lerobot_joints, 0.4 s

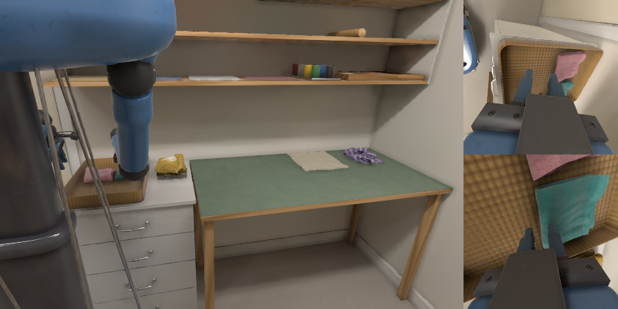R joints -17 22 80 -5 -85 -73, 614 -76 58, 30 0 -95, 95 -2 30, 28. L joints -13 1 131 -5 -109 99, 469 147 186, 41 -1 -91, 91 -2 41, 31. Torso joints 701. Base. Camera -647 -311 620, 91 -21 -36, -22 -98 2
{"right_j1.pos": -16.7, "right_j2.pos": 21.8, "right_j3.pos": 80.0, "right_j4.pos": -5.1, "right_j5.pos": -85.1, "right_j6.pos": -72.7, "right_grip.pos": 29, "left_j1.pos": -12.7, "left_j2.pos": 1.3, "left_j3.pos": 130.9, "left_j4.pos": -5.0, "left_j5.pos": -108.6, "left_j6.pos": 99.1, "left_grip.pos": 33, "t1.pos": 701.3, "forward.pos": 0.0, "left.pos": 0.0, "turn_left.pos": 0.0}

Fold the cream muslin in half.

{"right_j1.pos": -16.6, "right_j2.pos": 21.8, "right_j3.pos": 82.5, "right_j4.pos": -4.7, "right_j5.pos": -89.1, "right_j6.pos": -73.1, "right_grip.pos": 29, "left_j1.pos": -12.7, "left_j2.pos": 1.3, "left_j3.pos": 130.9, "left_j4.pos": -5.1, "left_j5.pos": -108.6, "left_j6.pos": 99.2, "left_grip.pos": 33, "t1.pos": 701.3, "forward.pos": 0.0, "left.pos": 0.0, "turn_left.pos": 0.0}
